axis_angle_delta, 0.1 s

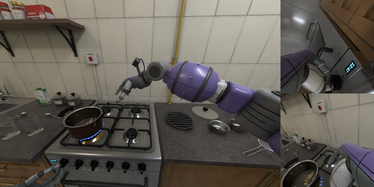R 591 133 1102, -24 66 -71, 94 34 0, 47, tips 15 4 124, 15 89 126, 6 43 74, -10 40 66. L 432 392 807, 83 -56 8, 0 16 99, 8, tips 16 -37 124, 23 -63 126, 3 -58 125, -12 -56 122. Camera 195 6 1288, 92 5 -40, 6 -100 0

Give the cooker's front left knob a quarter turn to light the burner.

right position: 0.0 0.0 0.0; thumb: 0.0 0.0 0.0; index: 0.0 0.0 0.0; middle: 0.0 0.0 -0.1; ring: 0.0 0.0 0.0
left position: 0.0 -0.2 -0.1; rotation: -0.09 -1.00 -0.02 0.5; gripper: 0.0; thumb: 0.1 -1.4 -0.5; index: -0.2 0.7 -0.2; middle: 0.1 0.3 -0.1; ring: 0.0 0.0 0.0
